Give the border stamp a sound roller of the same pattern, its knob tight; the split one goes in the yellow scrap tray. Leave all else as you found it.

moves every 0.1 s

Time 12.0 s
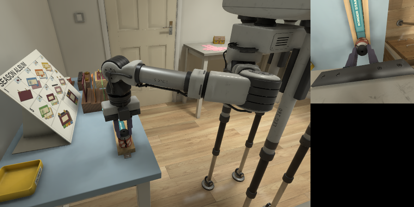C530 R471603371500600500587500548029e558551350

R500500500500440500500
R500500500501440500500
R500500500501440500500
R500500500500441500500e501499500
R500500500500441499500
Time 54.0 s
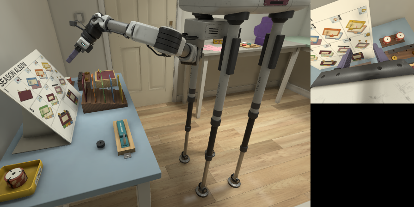C530 R393564464428568484477500597062e509535423

R492503514500500498500e481514504
R486506525501501497500e471511512
R482507533501501495500e466503520
R477508541501501494500
R474509546501501494500
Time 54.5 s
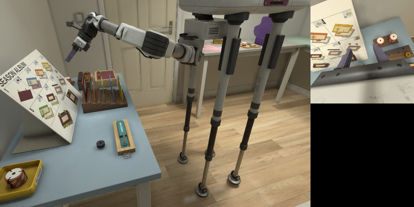C530 R386567477433573485479500598062e495539430

R473511547501501494500
R473513546501502494500
R473517544501502493500
R473523541501501493500
R474530537501501493500
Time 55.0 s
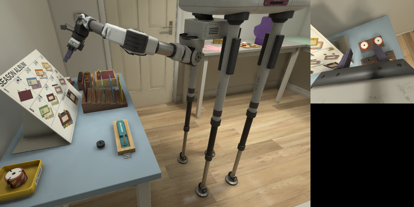C530 R372574499442580488481500598062e475541449

R475536533502502493500
R476541527502502493500
R477544521501501494500
R481542516501501495500
R485537512501501496500
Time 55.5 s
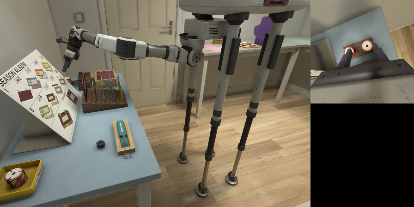C530 R360595511451587491483500599062e463551466

R489527508501501497500
R493518505500501498500
R497508502
R499502500
hold
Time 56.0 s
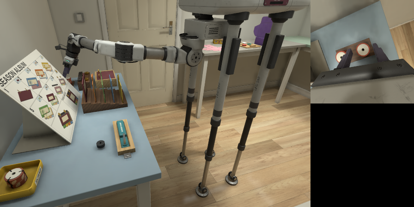C530 R357603514454589493484500599062e460556471

hold
hold
R500504501
R501510501
R501517501
